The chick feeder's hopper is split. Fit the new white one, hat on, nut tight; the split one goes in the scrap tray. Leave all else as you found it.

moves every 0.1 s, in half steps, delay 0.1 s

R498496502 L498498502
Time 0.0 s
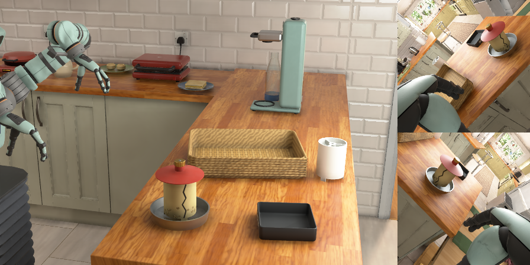C519 R389628574500600500597500478081t513490603i518589604m503590605e307614544 L412612676500600500403500522081t513510603i518411604m503410605e386584755

B503500499
B512500497
B525499495
B536498493
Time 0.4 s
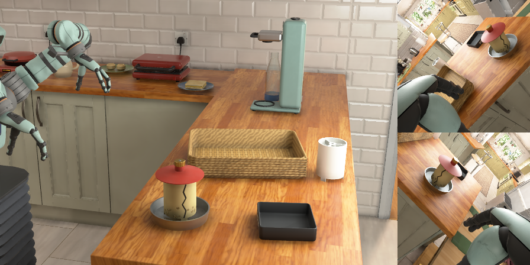C519 R390627573500600500597500477081t513490603i518589604m503590605e309614543 L414611675501600500403501523081t513510603i518411604m503410605e389584754

B545498490
B552498489
B557498488
R496496503 B559497488
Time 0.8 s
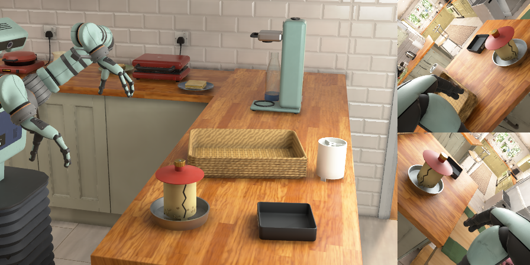C519 R409629564500600500597500474081t513490603i518589604m503590605e324614538 L436612665500600500403500526081t513510603i518411604m503410605e409584746

B557497488
B553498488
B546498490
B538498492
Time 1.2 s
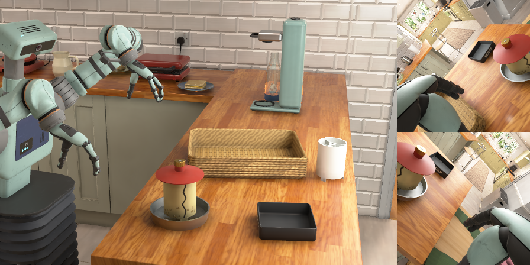C519 R428629553500600500596501470081t513490603i518589604m503590605e342614530 L459612653500600500404500530081t513510603i518411604m503410605e435584735

L491494506 B527499494
B515500497
hold
hold
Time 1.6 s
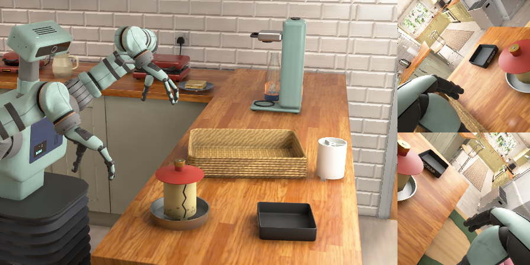C519 R436629548499600500595501469081t513490603i518589604m503590605e351613526 L469612648500600500405499531081t513510603i518411604m503410605e448584729

hold
hold
hold
hold
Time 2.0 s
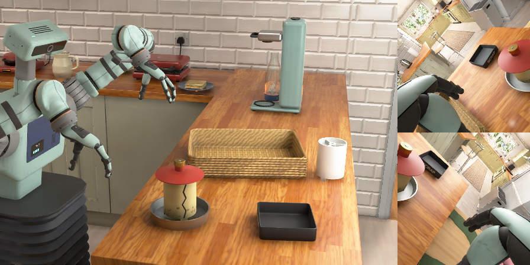C519 R435628549500600500595500469081t513490603i518589604m503590605e351614526 L467612648500600500405500531081t513510603i518411604m503410605e448584729

hold
hold
hold
hold
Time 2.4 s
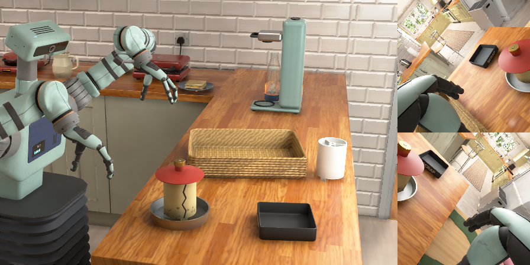C519 R435628548500600500595500469081t513490603i518589604m503590605e352614526 L467612648500600500405500531081t513510603i518411604m503410605e449584729

hold
hold
Li501500500m501500500
Li502500500m502500500
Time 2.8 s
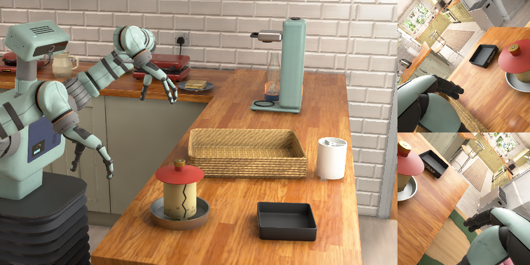C519 R436628548500600500595500469081t513490603i518589604m503590605e352614526 L468612648500600500405500531081t513510603i518411604m503410605e449584729

hold
hold
hold
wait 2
Rt500499500i500501500
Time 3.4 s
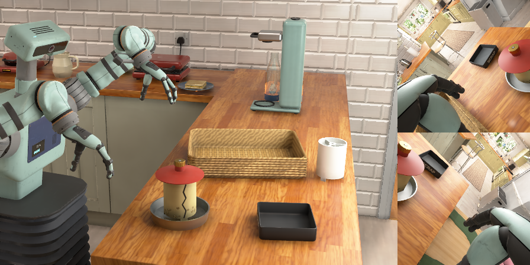C519 R435628548500600500595500469081t513490603i518589604m503590605e352614526 L467612648500600500405500531081t513510603i520411604m505410605e449584729

Rt500495498i500506497m500503498
Rt500488493i500514492m500510494
Rt499484489i500519487m500517489
Rt500485488i500517487m500517488
Rm500512491
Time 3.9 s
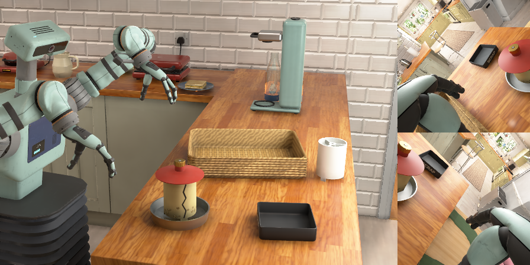C519 R435628548500600500595500469081t512479597i518600599m503599600e352614526 L467612648500600500405500531081t513510603i520411604m505410605e449584729

Rt501495495
hold
hold
R513508516507506495500t500504504i500495504m500495504 L507502480500510500500t500496501i500508501m500505500
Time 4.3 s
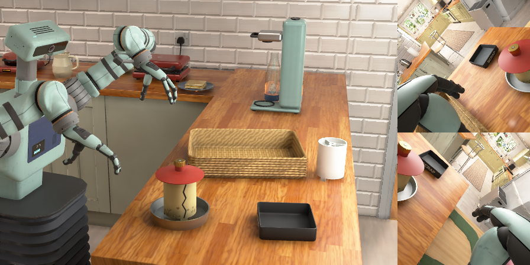C519 R435628548500600500595500469081t513469589i518610590m503611591e352614526 L467612648500600500405500531081t513510603i520411604m505410605e449584729

R528520531514512487500t500509508i500490508m500489508 L515508459500522500500t500490501i500513501m500511500
R540530541519516482500t500508508i500497503m500497502 L522512443500532500500t500489501i500514501m500512500
R545534547523518482500t500499500i500502499m500501499 L525514434498536500500t500487500i500511500m500512500
R548536548525518479500t500498499i500497503m500497503 L524514433498536498500t500489500i500511500m500512500
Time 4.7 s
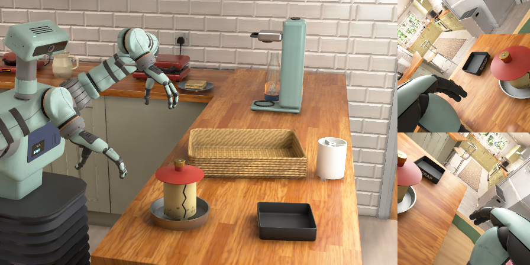C519 R441633554508599509592496461081t513476595i518603595m503603596e355618525 L471614640500600501410499545067t513502605i520423606m505420605e453588723

R546536551525518479500t500500499i500494504m500496503 L524512433498536498500t500489500i500509500m500512500
R544534551523518480500t500503502i500493505m500495504 L524512433498538498500t500495500i500504500m500505500
R546534551523518480500t500504502i500496502m500496502 L524512433498538498500t500496500i500502500m500504500
R546536551525518479500m500497502 L524514433498536498500t500496500
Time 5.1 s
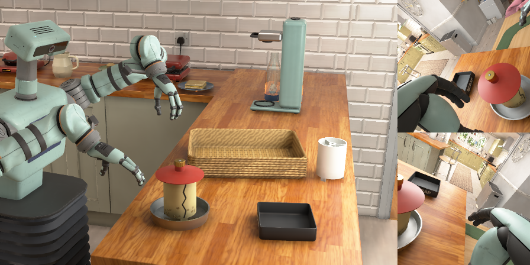C519 R453641565525594524585491447081t513475595i518600598m503602598e364626525 L477617624500600501426499568043t513490605i520434606m505433605e458597711

R546538551525520479500t500502502e549568513 L526514430500536498500t500500499i500502500m500501500
R544542549525520479500t500502501i500499500m501500500 L526512430500538500500t500499500i500501500m500501500
R539546544523518480500t500499499m500499500 L524512433498538500500t500499500i500501500m500501500
R534556541523518480500t500499500i500501500m500500501 L521516437498536498500
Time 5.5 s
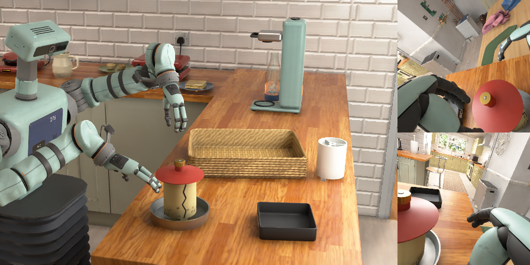C519 R464650576543583536574490434081t513479598i518598599m503599600e375640528 L483621608499600501448499586040t513488604i520435606m505434605e459605695

R529566537523518480500t499500500m499500500 L518522444498536498500
R522566529521518480500 L512532465498532498500
R514560520516514485500t500502501 L504536487498526498500
R506534513509508492500i500499500 L500522500498514498500
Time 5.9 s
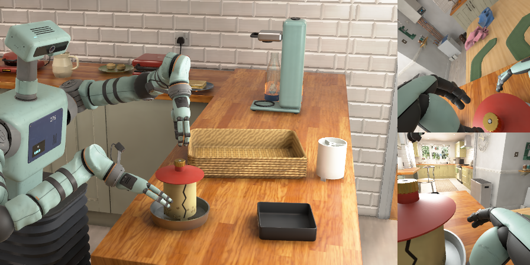C519 R472664583560568542563492423081t513479598i518599599m503599600e379658534 L487627596499600501473499596038t513487604i520436606m505435605e456610681

R501508508m501500500
R499498504500500498500 L496496503
hold
hold
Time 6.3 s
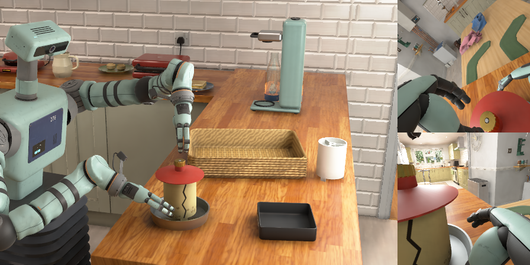C519 R473669585564564543560493420081t513480598i518598599m504599600e378664537 L487630596500600500479500598038t513487604i520436606m505435605e456613680

hold
hold
L497496507
R499492504 L496494509
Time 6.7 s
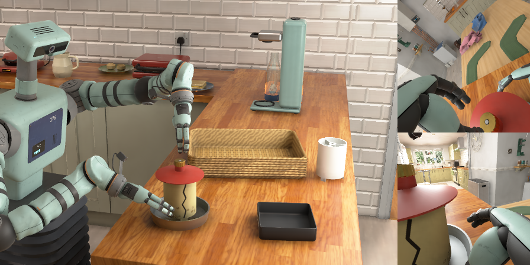C519 R473669585564564543560493420081t513480598i518598599m504599600e378664537 L487630595500600500479500598038t513487604i520436606m505435605e456613680

hold
hold
hold
R518508519 L496508503500502500500
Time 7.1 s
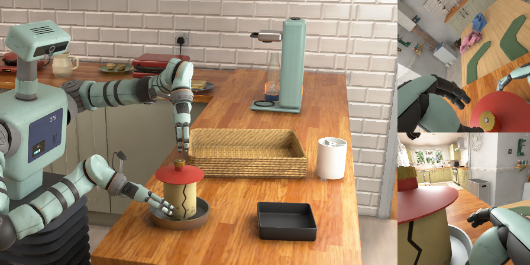C519 R473668585564564543560493420081t513480598i518598599m504599600e378664537 L487629596500600500479500598038t513487604i520436606m505435605e457613681

R537518536 L496520503
R539526536 L499524504
R527532527 L499524504
R513534516e509514515 L494524503
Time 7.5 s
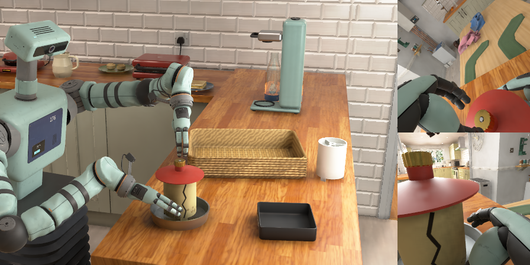C519 R479673590564564543560493420081t513480598i518598599m504599600e384668542 L487633596500600500479500598038t513487604i520436606m505435605e458616682

R501534506e499510508 L492522501
R498530502 L494522501
R498522500 L496520501
R498516498t499500500 L498512500
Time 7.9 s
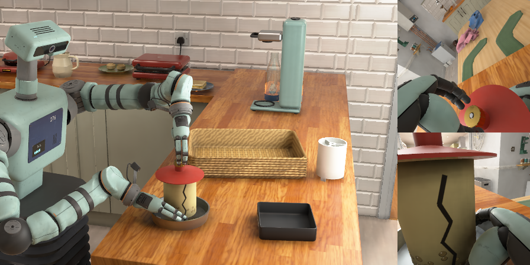C519 R481680592564564543560492421081t514480598i518598599m507598600e385671544 L486639596500600500479500598038t513487604i520436606m505435605e459619683

Rt498500500
Rt496500500
Rt494500500m494502500
Rt493500500
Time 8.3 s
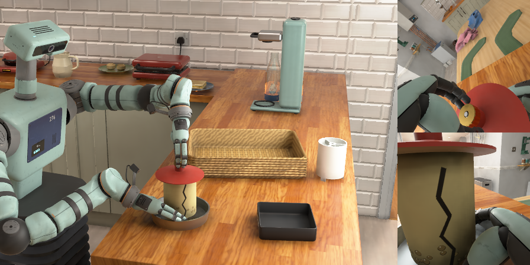C519 R481681592564564543561492421081t518480598i518598599m509598600e384671544 L486641596500600500479500598038t513487604i520436606m505435605e459621683

R502510500502504502500t492500500m493502500
Rt491500499m492502499 L502498500
Rt490500499 L504500497
Rt490500499m491501499
Rt490500499 L500498498
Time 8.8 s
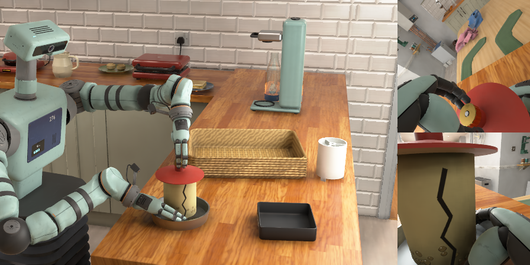C519 R481681593563565543561492421081t516480598i518598599m508598600e385671544 L486641596500600500479500598038t513487604i520436606m505435605e459621683

Rm491501499
Rt490500499m490502499
Rt488500499m490502499 Lt500495500i500506500m500505500
Rt492499500m491501499
Rt496499500m496500500 Li500506500m500505500
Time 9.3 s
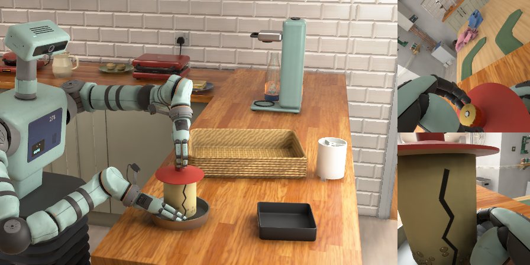C519 R481681593563565542561492421081t515481598i518598599m506598600e385671545 L486641596500600500479500598034t513485605i520439606m505438605e458621683

R499512496t497499500m497500500 Lt500496500i500506500m500505500
Rm497500500 Lt500496500i500506500m500505500
Rt496500500 Lt500496500i500501500m500505500
Lt500499500i500503499m500501500
Lt501488498i499508498m500505498
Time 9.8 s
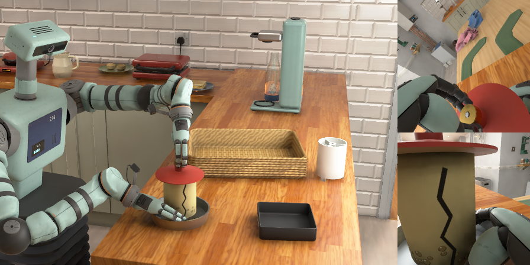C519 R481681592563565542561492421081t517480598i518598599m508597601e385671544 L486641595500600500479500598025t513481605i520443606m505444606e459621683

Lt502477493i498514496m500510496
Lt503472489i498516494m500513494
L500498500500494500500t503473490
L498498500500478500500t503472489i498517494m499513494
L498496500500466500500t503472490
L498496498500464500500t504475492i497515496m499512496
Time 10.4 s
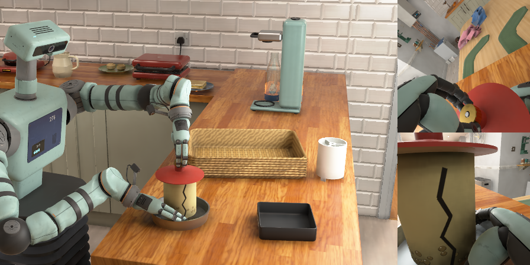C519 R481681592563565542561492421081t517480598i518598599m508597601e384671544 L486641595500600500472500596022t511479604i521445605m506445605e459620684

L498498498500464500500t507475492
L498498500500462500500t510472490i497515495m499514494
L500498500500462500500t510469488i497516494m498517493
L500498502500462500500t509468487i497516494m498518492
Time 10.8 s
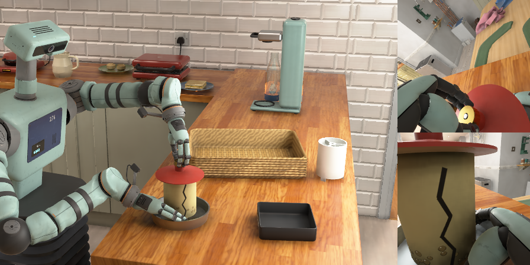C519 R481681592564565542561492421081t517480598i518598599m508597601e385671545 L486641595500600500447500585021t509479604i520447606m506443606e459617684

L500498502500462500500t510468486
L500498502502462500500i498515494
L502498502502460500500
L502498502500460500500
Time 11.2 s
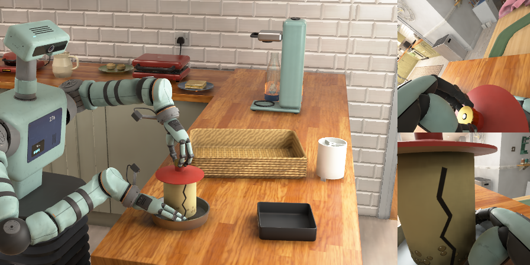C519 R481681592564565542561492421081t517480598i518598599m508597601e385671545 L486641595500600500425500566020t507478604i520448605m504443606e457613683

L503498504500460500500t514469487m501519491
L503498504500460500500
L503498504500462500500
L502498502500462500500t511469486i495517493
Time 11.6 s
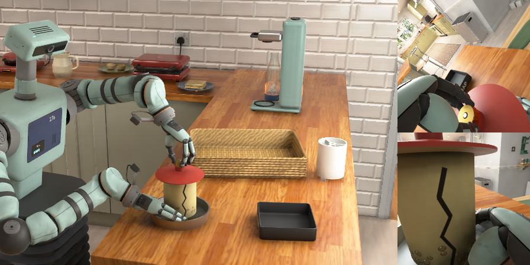C519 R481681592564565542561492421081t517480598i518598599m508597601e385671545 L486641595500600500409500541020t510478604i522447605m506443606e455610678

L500498500500470500500
L498498500502484500500m499516493
Lt502468487m499515493
Lt499469487
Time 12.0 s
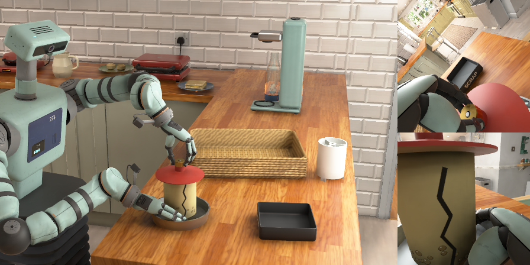C519 R481681592564565542560492421081t518480598i518598599m508597601e384671545 L487641596501600500402501521020t520478604i519445606m505446605e452607674

hold
Lt498482495i500511497m500508497
Lt500498500i500501500m500501500
Lt500501500i500499500m500499500
Lt500501500i499499500m500499500
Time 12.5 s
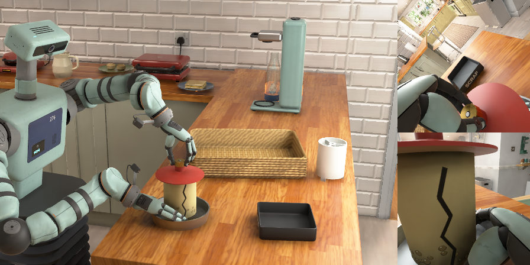C519 R481681592564565542560492421081t517480598i518598599m508597601e384671545 L487641596501600500402501521022t521479605i519443606m504445606e452607674

L498498498t500502499i499499499m500498499
Lt500503499i499498499m500498499
Lt497507500i500493499m501493499
Lt495507501i502490500m501490500
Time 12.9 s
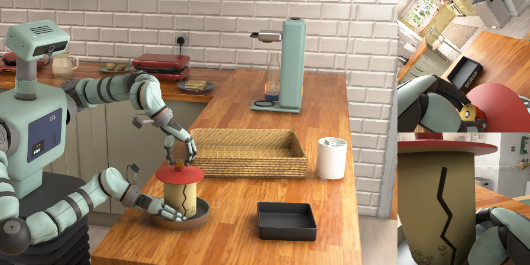C519 R481681592564565542560492421081t518480598i518598599m508597601e384671545 L486641596501600500402500521028t521482604i518441605m504442605e452607674

Lt494505501i502494500m501493500
Lt495502500
Lt496500500i501501500
hold
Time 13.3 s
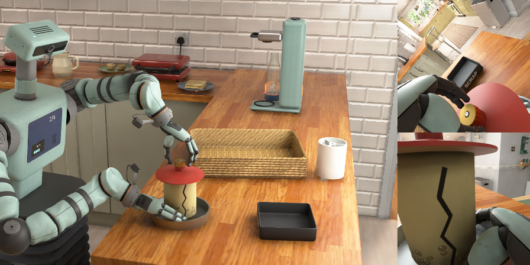C519 R481681592564565542560492421081t518480598i518598599m508597601e385671545 L486641595500600500402500521041t515487605i520434605m506434605e452607674

hold
L496500501497500492500t499502500i500498500m500498501
L492502501495500483500
L492504501494500479500m500498500
L492504503496500480500
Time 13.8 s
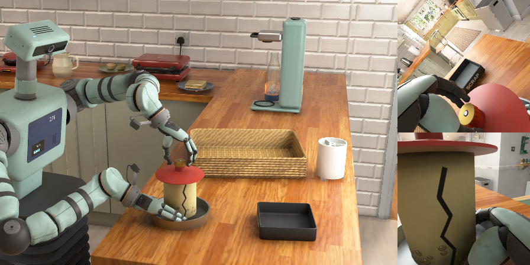C519 R481681592564565542560492421081t518480598i518598599m508597601e384671545 L486641595505600499402505521042t513488605i520433605m506433605e452607676

L489500504498500488500
L485498507
L489498520
L494498534
